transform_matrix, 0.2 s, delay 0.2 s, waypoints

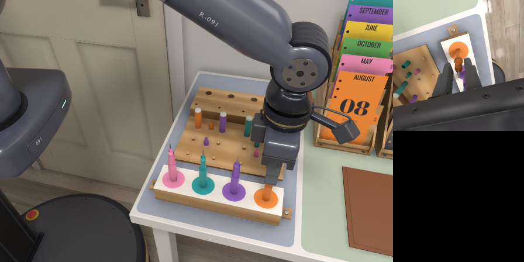R 626 -77 110, -1 0 -100, -17 -99 0, 22. Base. Camera 535 -436 537, -8 72 -69, 100 10 -2
matrix: 0.986 -0.169 -0.006 0.626 -0.169 -0.986 0.000 -0.077 -0.006 0.001 -1.000 0.110; gripper: 0.022
base: 0.000 0.000 0.000

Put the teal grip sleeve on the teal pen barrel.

matrix: 0.986 -0.169 -0.001 0.626 -0.169 -0.986 -0.001 -0.077 -0.001 0.001 -1.000 0.149
base: -0.001 0.000 0.000
